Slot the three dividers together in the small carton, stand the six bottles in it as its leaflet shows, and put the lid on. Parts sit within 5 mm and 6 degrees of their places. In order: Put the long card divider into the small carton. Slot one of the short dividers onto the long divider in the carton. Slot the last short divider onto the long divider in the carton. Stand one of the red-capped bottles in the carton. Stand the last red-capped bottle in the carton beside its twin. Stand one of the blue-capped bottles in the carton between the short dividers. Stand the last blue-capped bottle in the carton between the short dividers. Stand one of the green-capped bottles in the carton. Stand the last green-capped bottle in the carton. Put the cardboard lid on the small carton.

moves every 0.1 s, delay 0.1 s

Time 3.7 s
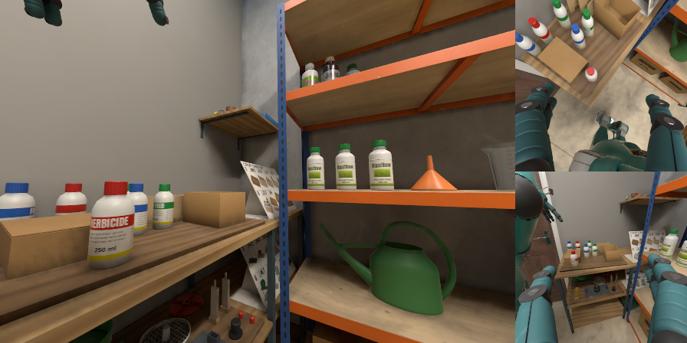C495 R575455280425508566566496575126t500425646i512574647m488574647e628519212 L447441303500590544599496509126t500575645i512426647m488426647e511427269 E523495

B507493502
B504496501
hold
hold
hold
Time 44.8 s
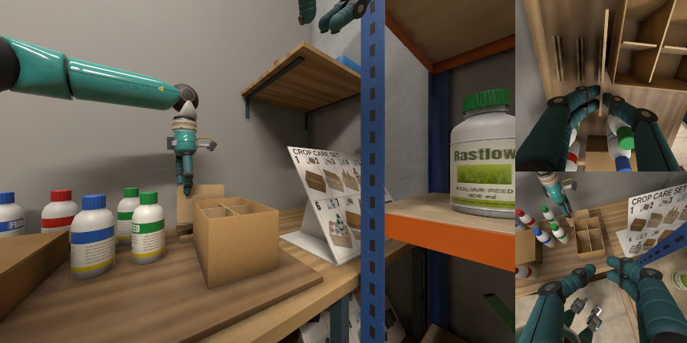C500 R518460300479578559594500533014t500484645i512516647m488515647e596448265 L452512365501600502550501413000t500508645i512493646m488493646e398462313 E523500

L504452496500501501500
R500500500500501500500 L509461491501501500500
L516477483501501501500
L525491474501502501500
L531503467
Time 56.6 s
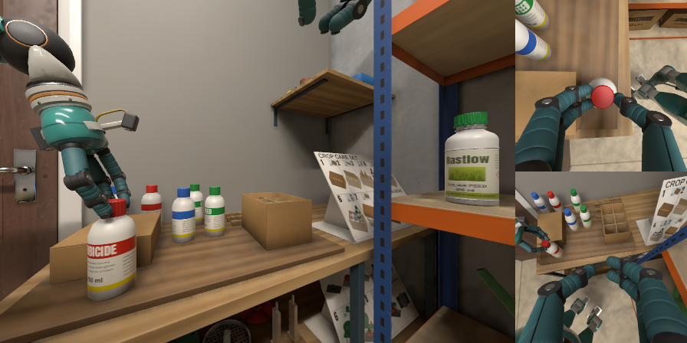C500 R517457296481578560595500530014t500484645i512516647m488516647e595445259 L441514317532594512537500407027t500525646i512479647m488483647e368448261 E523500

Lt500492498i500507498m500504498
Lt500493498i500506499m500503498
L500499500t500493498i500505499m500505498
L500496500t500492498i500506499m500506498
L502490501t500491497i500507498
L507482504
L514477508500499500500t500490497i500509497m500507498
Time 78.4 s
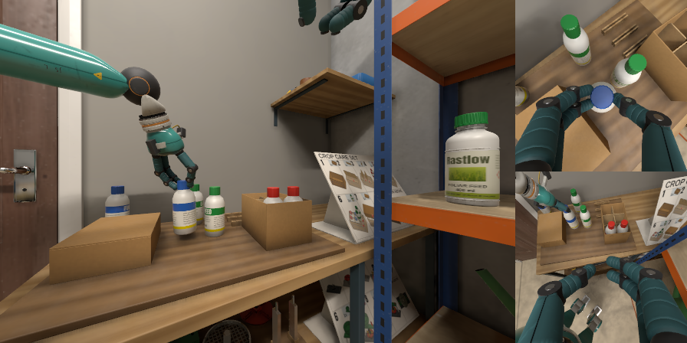C500 R517457296481578560595500530014t500484645i512516647m488516647e595445259 L449508366516587547595500468025t500524645i512481647m488482646e381455293 E523500

L501448500
L502448501e508492506
L507453502
L515461503499500500500
L528475506
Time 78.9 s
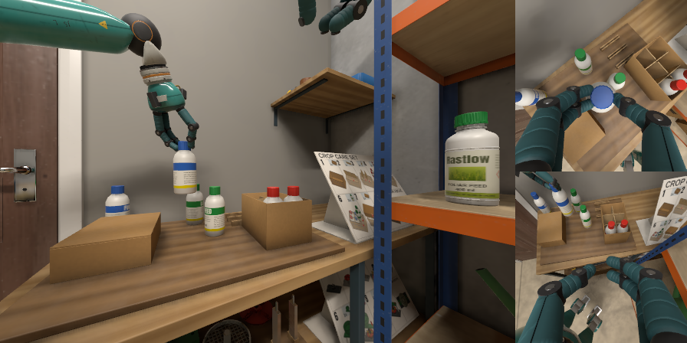C500 R517457296481578560595500530014t500484645i512516647m488516647e595445259 L450479366516587547595500469024t500524645i512482646m488483646e384451295 E523500

L539486508
L547494510
L550499511
L552503511500500500500
L552506511
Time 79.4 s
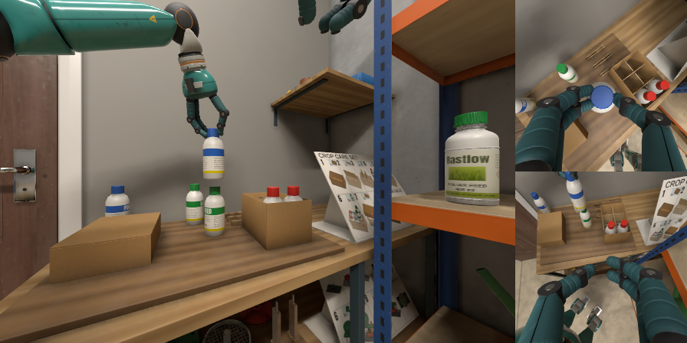C500 R517457296481578560595500530014t500484645i512516647m488516647e595445259 L470472371516587546595500469024t500524645i512482646m488483646e401450310 E523500

L551508511
L551509511500500500500
L551510511e546500514
L550510511e547500511
L546509510e543500507
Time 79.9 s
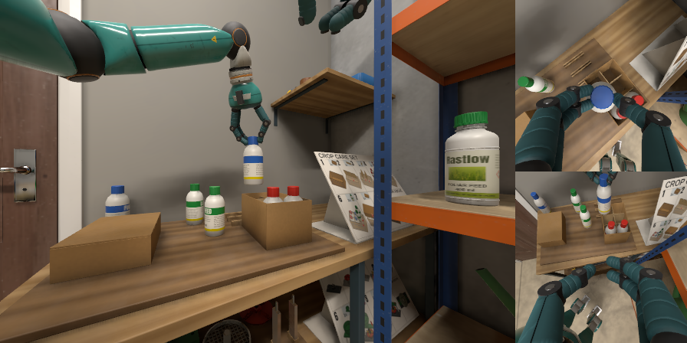C500 R517457296481578560595500530014t500484645i512516647m488516647e595445259 L498477377515588545595500469024t500524645i512482646m488483646e426451320 E523500

L540509508
L528504506
L518503504500500500500
hold
L503500500
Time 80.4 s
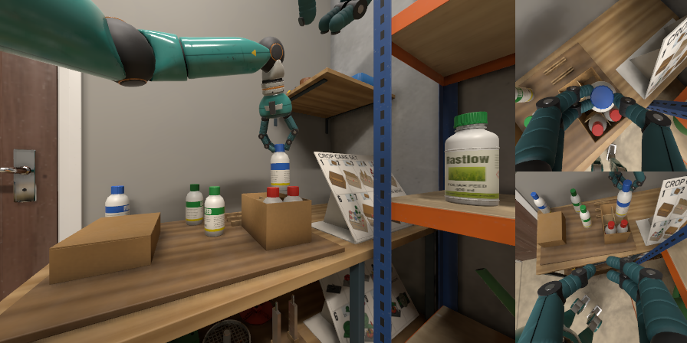C500 R517457296481578560595500530014t500484645i512516647m488516647e595445259 L517481381515588545595500469024t500524645i512482646m488483646e444451322 E523500

hold
hold
L499501499
L499503499
L499507500499500499500
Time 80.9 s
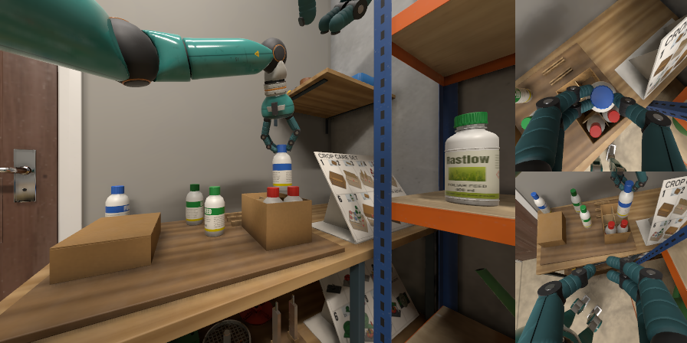C500 R517457296481578560595500530014t500484645i512516647m488516647e595445259 L517481381515588546595500469024t500524645i512482646m488483646e445452322 E523500

L499511500
L499513499499500500500
L500515499
L500517500
L500520500
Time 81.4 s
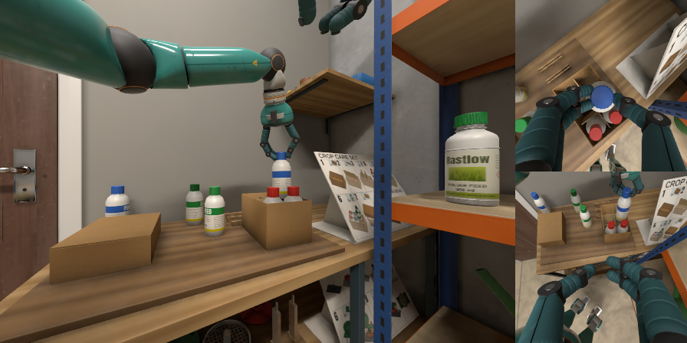C500 R517457296481578560595500530014t500484645i512516647m488516647e595445259 L517488381515588544595499469024t500524645i512482646m488483646e443455323 E523500

L500526500
L500531500
L500534499
L500532500
L500527500
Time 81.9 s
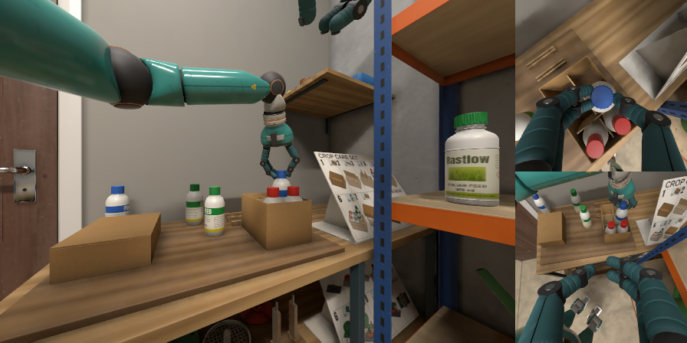C500 R517457296481578560595500530014t500484645i512516647m488516647e595445259 L517503381515588544595499469024t500524645i512482646m488483646e441462324 E523500

L500520500
L500512499
L500506499
hold
hold
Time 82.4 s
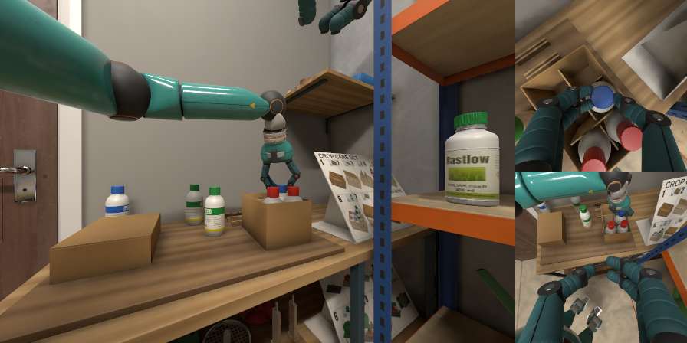C500 R517457296481578560595500530014t500484645i512516647m488516647e595445259 L517512381516588545595499468024t500524645i512482646m488483646e440466325 E523500

hold
Lt500495498i500505498m500503499
L499501500t500499500i500500501m500500501
Lt500501500i500498500m500498500
L499499501t500502500i500497500m500497500
L499497501t500503500i500496500m500496500
L499493500t500508500i500490500m500490500
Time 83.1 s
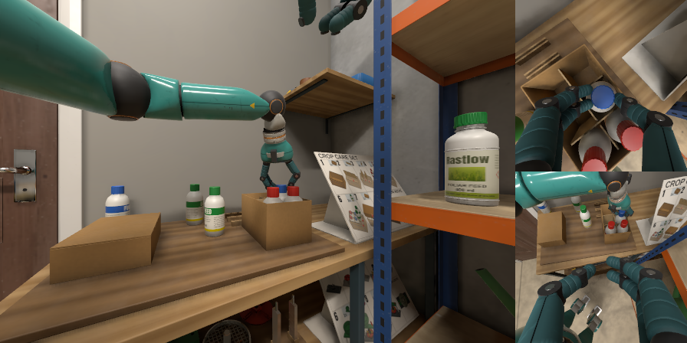C500 R517457296481578560595500530014t500484645i512516647m488516647e595445259 L517512381515588544595499468029t500527646i512480646m488481646e440466325 E523500

L498485500t500509499i500490500m500489500
L495478500t500508499
L485477500500499500500t500501500
L472482500t500497500
L460488501500498500500
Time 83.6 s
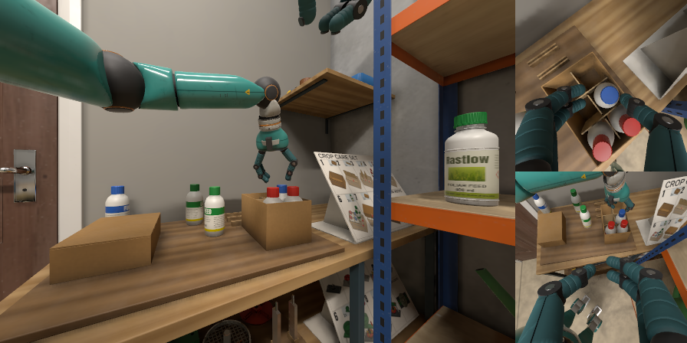C500 R517457296481578560595500530014t500484645i512516647m488516647e595445259 L512503381515588545595499469048t500535645i512470647m488470646e438463325 E523500

L451493501500498500500t500498500
L447496501500498500500
L446497500500498500500
L446497500500498500500
L445496501501498500500
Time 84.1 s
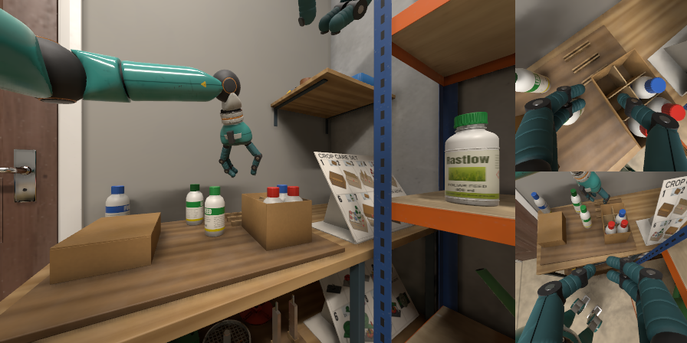C500 R517457296481578560595500530014t500484645i512516647m488516647e595445259 L486500381514588546596499473046t500532645i512469646m488469646e416460320 E523500

L445497501501498500500
L446497501500498500500e464493476
L446498501500498500500e467492475
L445499501500497500500e469493474
L445501500500497501500
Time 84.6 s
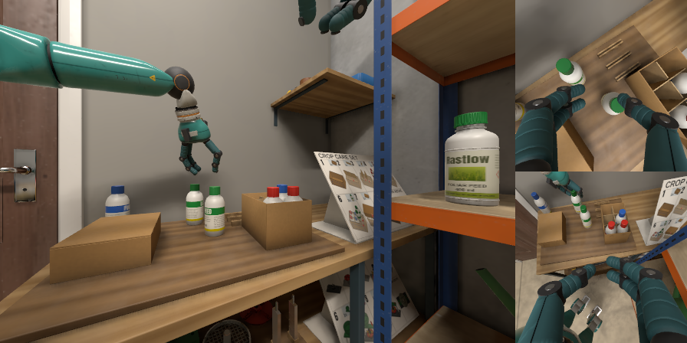C500 R517457296481578560595500530014t500484645i512516647m488516647e595445259 L456498382512587547597499476046t500532645i512469646m488469646e395457308 E523500

L445500501501498500500
L446502501501498500500
L445502501
L446502501500498500500
L446502501500497500500
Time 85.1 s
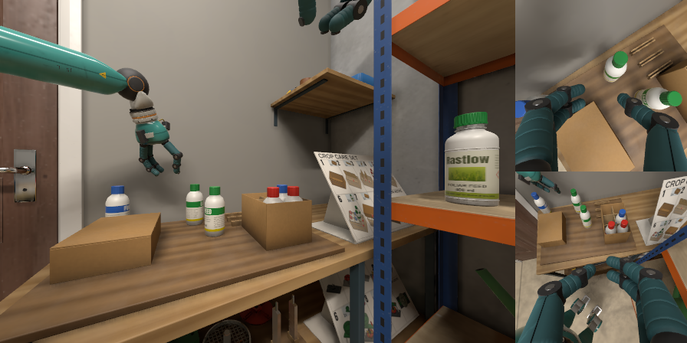C500 R517457296481578560595500530014t500484645i512516647m488516647e595445259 L430499382510587548598500480046t500532645i512469646m488469646e381455294 E523500

L445503500501497501500
L445503500501498501500
L450502501501498500500
L457502501
L469502500500499500500
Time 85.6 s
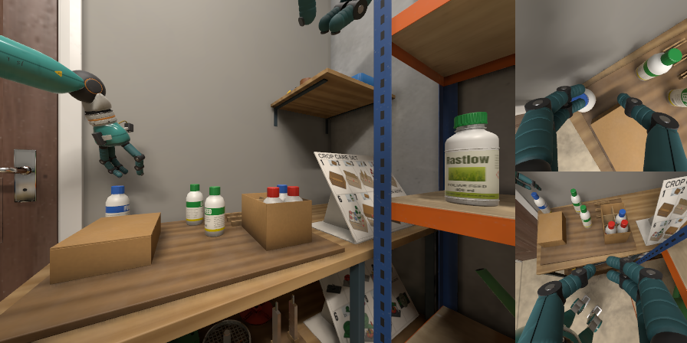C500 R517457296481578560595500530014t500484645i512516647m488516647e595445259 L399500383508587549599500484046t500532645i512469646m488469646e375451283 E523500

L480501500
L490500500500499501500
hold
hold
hold
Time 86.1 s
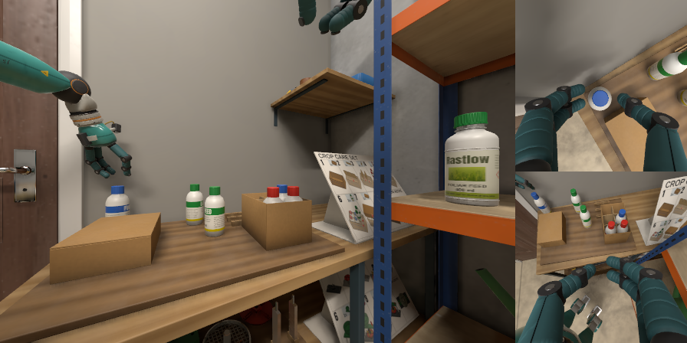C500 R517457296481578560595500530014t500484645i512516647m488516647e595445259 L391501383507587549599500485046t500532645i512469646m488469646e374451281 E523500

hold
hold
L501500501
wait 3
L499503499
L499507499
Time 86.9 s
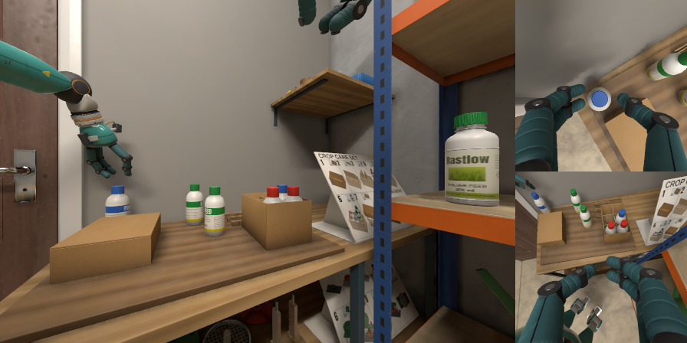C500 R517457296481578560595500530014t500484645i512516647m488516647e595445259 L391501383507587549599500485046t500532645i512469646m488469646e374451281 E523500

L499515499
L499521499
L499523499
L500521499
L500515500
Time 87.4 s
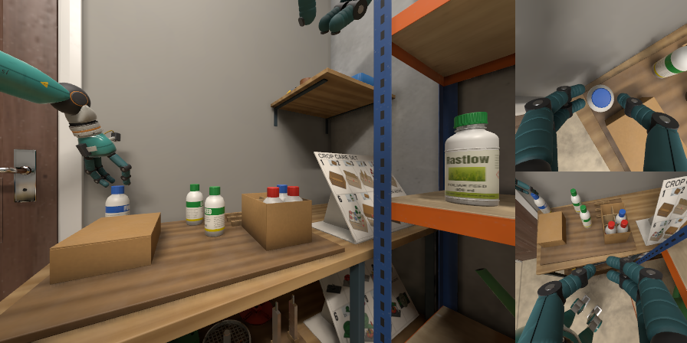C500 R517457296481578560595500530014t500484645i512516647m488516647e595445259 L391509383507587549599500485046t500532645i512469646m488469646e374451281 E523500

L500509500
hold
L500501500
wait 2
Lt500496500i500505500m500504500
hold
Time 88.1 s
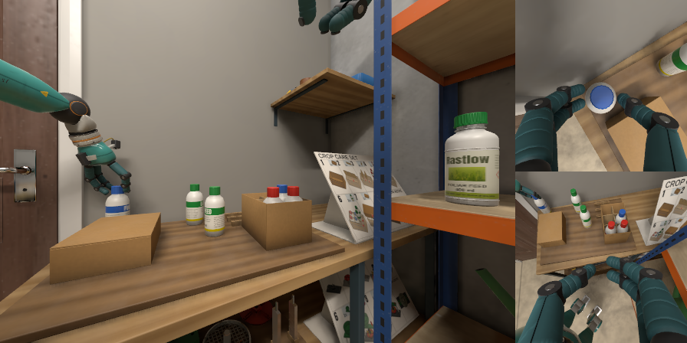C500 R517457296481578560595500530014t500484645i512516647m488516647e595445259 L391514383507587549599500485045t500532645i512469646m488470646e374452281 E523500

Lt500495500i500505500
Lt500496500i500505500m500504500
Lt500496500i500505500m500504500
Lt500496500i500505500
Lt500496500i500505500m500504500
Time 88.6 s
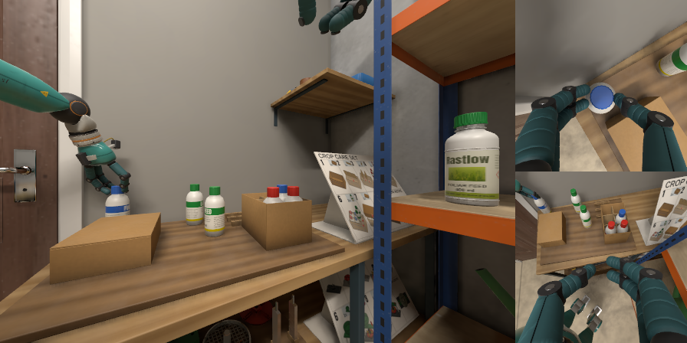C500 R517457296481578560595500530014t500484645i512516647m488516647e595445259 L391513383507587549599500485033t500526645i512476646m488475646e374452281 E523500

Lt500496500i500505500
Lt500501500i500505500m500504501
Li500499500m500504501
Li500499500m500504501
Lm500505500
Lt500498499i500503499m500502499
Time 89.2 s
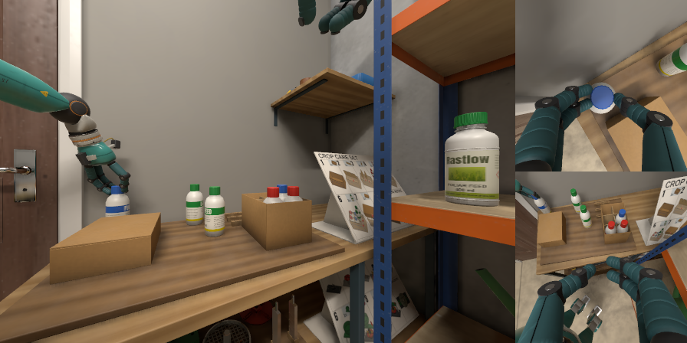C500 R517457296481578560595500530014t500484645i512516647m488516647e595445259 L391513383507587549599500485028t500525645i512479647m488481647e374452281 E523500

Lt500494498i500506498m500504498
hold
Lt500494499
L500497500t500493499i500505499m500505499
L500493500t500492498i500506499m500506498
L503486500
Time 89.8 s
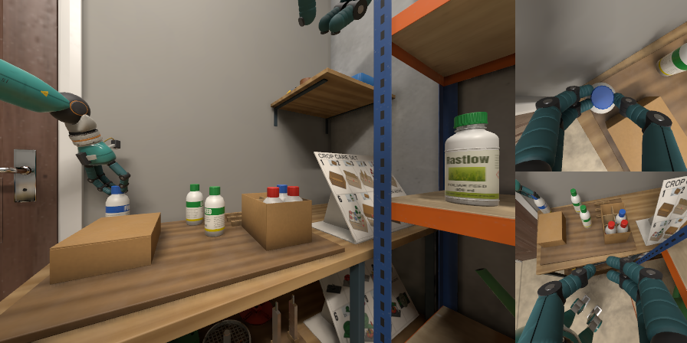C500 R517457296481578560595500530014t500484645i512516647m488516647e595445259 L391513383507587549599500485025t500524645i512481646m488482647e374452281 E523500

L509477499t500491497i500507497m500507497
L519468498t500490497i500508497m500508497
L529464498t500489496i500509497m500509497
L538465497
L543465497t500488496
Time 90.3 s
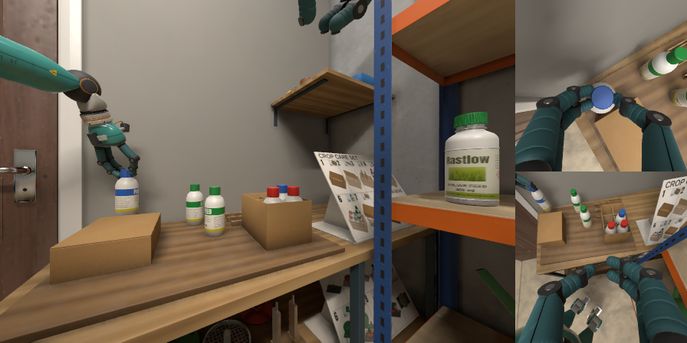C500 R517457296481578560595500530014t500484645i512516647m488516647e595445259 L400499382507587549599500485024t500523645i512482646m488482646e375451281 E523500

L545465497499500500500
L544465497
L544466497e515501522
L545467497
L547470496500501500500
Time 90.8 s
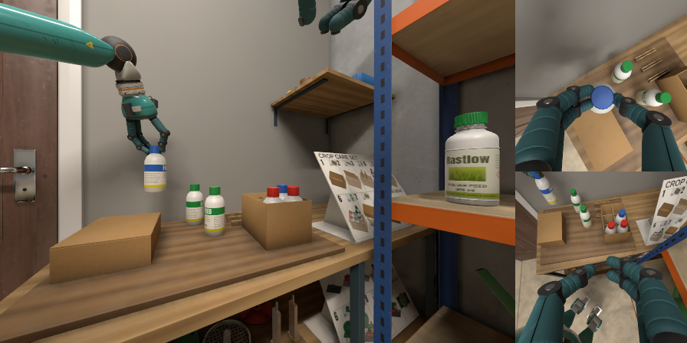C500 R517457296481578560595500530014t500484645i512516647m488516647e595445259 L424481380507587549599500486024t500523645i512482646m488482646e380452291 E523500

L549477496499501500500
L551484496
L553492497
L555497496
L556499496499500500500
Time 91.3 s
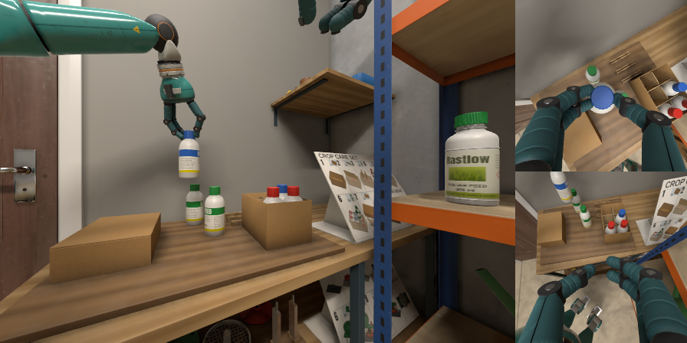C500 R517457296481578560595500530014t500484645i512516647m488516647e595445259 L451472378507587549599500485024t500523645i512482646m488482646e393452305 E523500

L556499496
L556500496e538497520
L556500495e541495518
L556499495e544494516
L553502496
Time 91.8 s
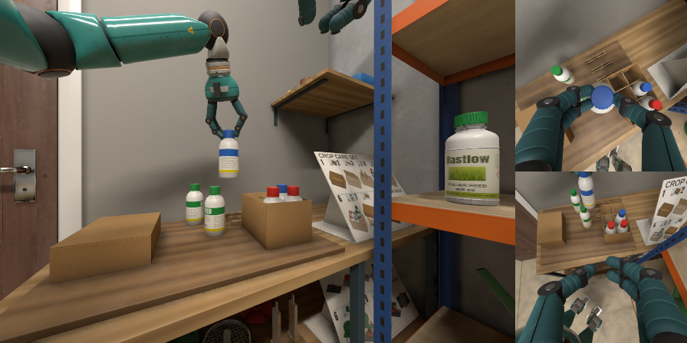C500 R517457296481578560595500530014t500484645i512516647m488516647e595445259 L481472376507588548599501485024t500523645i512482646m488482646e414451317 E523500

L547506497
L537512497
L526516497
L515517498
L507514499
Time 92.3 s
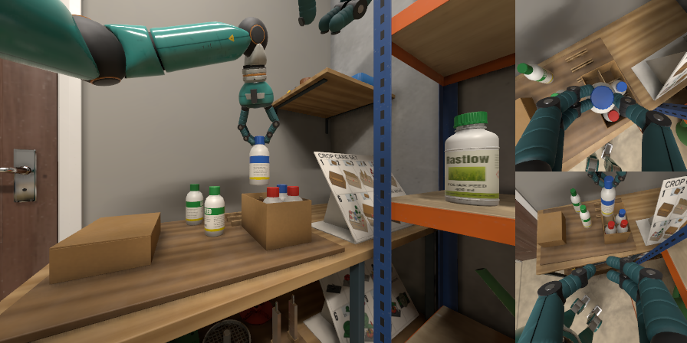C500 R517457296481578560595500530014t500484645i512516647m488516647e595445259 L501478374507587548599501485024t500523645i512482646m488482646e431452321 E523500

L502508500
L501503500499500500500
hold
hold
hold
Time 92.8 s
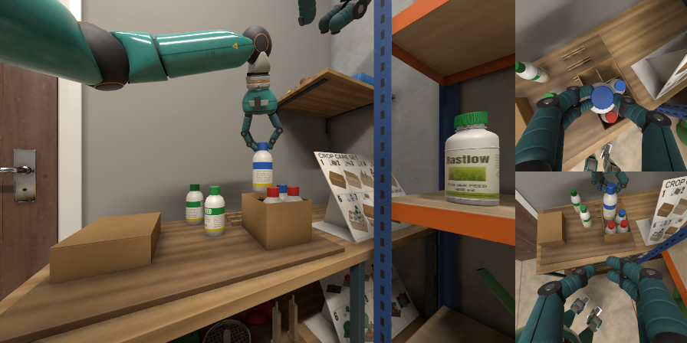C500 R517457296481578560595500530014t500484645i512516647m488516647e595445259 L503481374507588547599500485024t500523645i512482646m488482646e433453322 E523500

hold
hold
L499499500
hold
L499499499
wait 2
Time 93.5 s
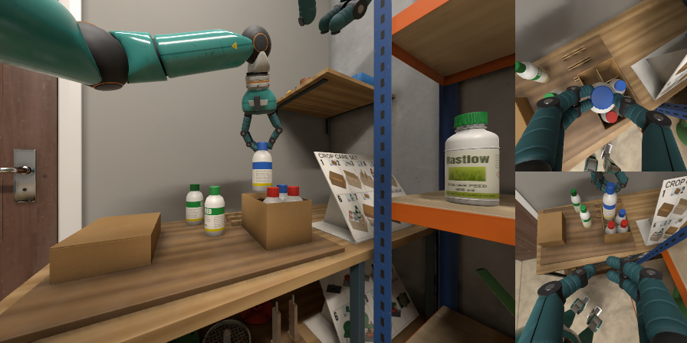C500 R517457296481578560595500530014t500484645i512516647m488516647e595445259 L502481374507588547599500485024t500523645i512482646m488482646e432453322 E523500

L500501500
L500503501501500499500
L499508501501500498500
L499511501
L499514500500500499500
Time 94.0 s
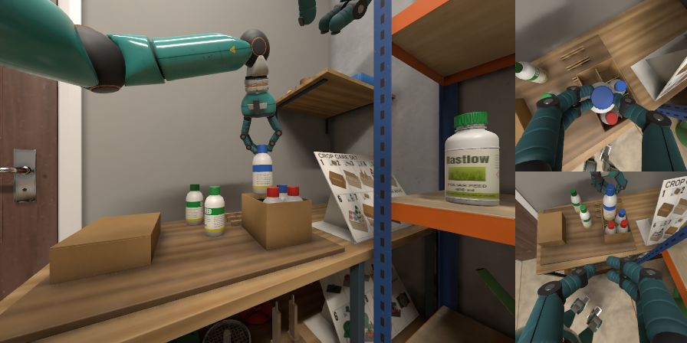C500 R517457296481578560595500530014t500484645i512516647m488516647e595445259 L502483374508587548599499485024t500523645i512482646m488482646e431455322 E523500

L500515500
L500518500
L500521500i500510496m500508498
L500526499
L500531499
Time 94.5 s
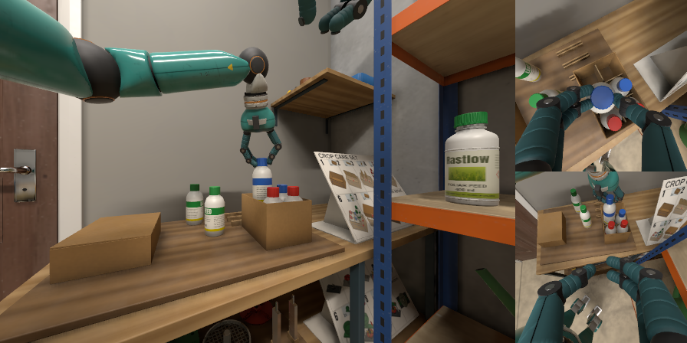C500 R517457296481578560595500530014t500484645i512516647m488516647e595445259 L502493375509587548599498485024t500523645i512482646m488482647e429459323 E523500

L500534500
L500533500
L500527499
L500520499
L500512500
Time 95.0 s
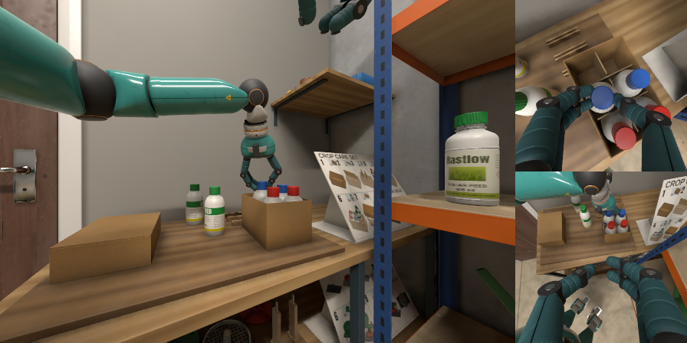C500 R517457296481578560595500530014t500484645i512516647m488516647e595445259 L502510375509587548599498485024t500523645i512482646m488482647e427467324 E523500

L500506500
hold
L499502499
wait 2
Lt500491497i500507498m500506498
Lt500497499i500502499m500502499
L499501500t500501500i500499500m500499500
L499499500t500502500i500498500m500498500
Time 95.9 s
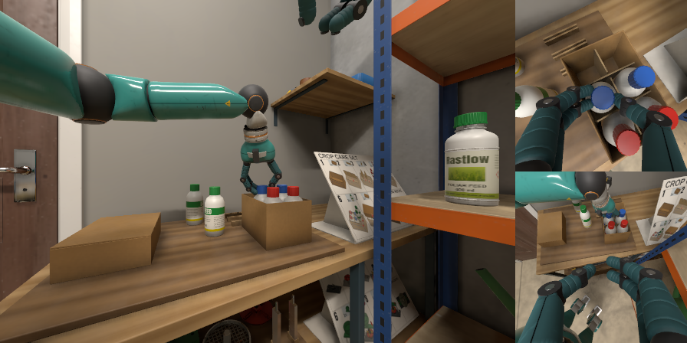C500 R517457296481578560595500530014t500484645i512516647m488516647e595445259 L502512375509587548599498485025t500524645i512482646m488482646e426468324 E523500

L500497500t500503500i500497500m500496500
L500493500t500504500i500496500m500495500
L498484500t500509500i500490500m500489500
L493476500501501500500i500490500
L482474501502502500500t500503500m500493500
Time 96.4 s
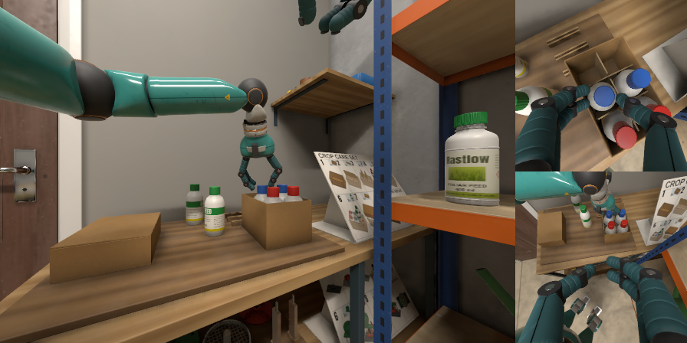C500 R517457296481578560595500530014t500484645i512516647m488516647e595445259 L502507375509587548599498485040t500532645i512475646m488474647e426467324 E523500

L470478501503504500500t500499500
L457485501504506499500
L449493501504508499500i500499501e448491477
L449500501504508500500
L455504501504506500500
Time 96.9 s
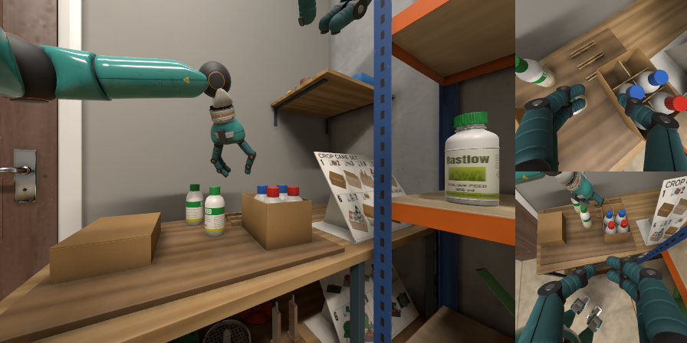C500 R517457296481578560595500530014t500484645i512516647m488516647e595445259 L481499375515584553597499474046t500533645i512469646m488469647e408462317 E523500

L467505500502505500500
L479503500501503500500
L490501500
hold
L500500501500500500500
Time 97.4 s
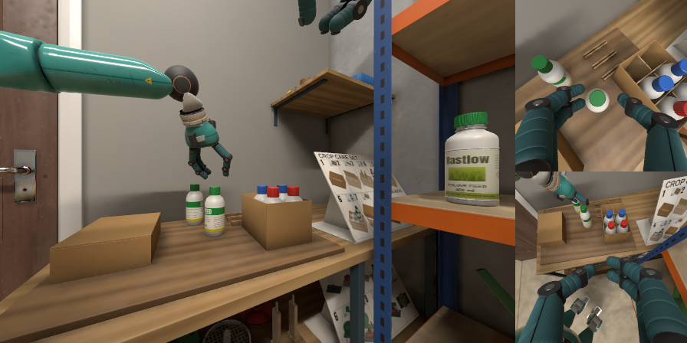C500 R517457296481578560595500530014t500484645i512516647m488516647e595445259 L469501375518582554595500468046t500533645i512469647m488469647e393460308 E523500

hold
L500501500
L499503500
L498507501
L497513502
L497519502
